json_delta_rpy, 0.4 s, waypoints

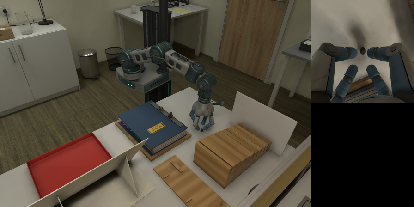R 139 646 793, 0 0 -100, 99 11 0, 34, tips 0 -26 157, 26 0 157, 0 26 157, -27 0 157. Base. Camera 929 1134 1597, -55 -59 -59, -72 69 -1

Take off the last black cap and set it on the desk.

{"arm": {"position": {"x": 74.1, "y": -110.4, "z": 86.6}, "rotation": {"roll": -0.1, "pitch": 0.0, "yaw": 0.0}, "thumb": {"thumb_x": 0.0, "thumb_y": -0.3, "thumb_z": -0.1}, "index": {"index_x": 0.1, "index_y": 0.0, "index_z": 0.0}, "middle": {"middle_x": 0.0, "middle_y": 0.9, "middle_z": 0.0}, "ring": {"ring_x": -0.4, "ring_y": 0.0, "ring_z": 0.1}}, "base": {"forward": 0.1, "left": 0.0, "turn_left": 0.0}}
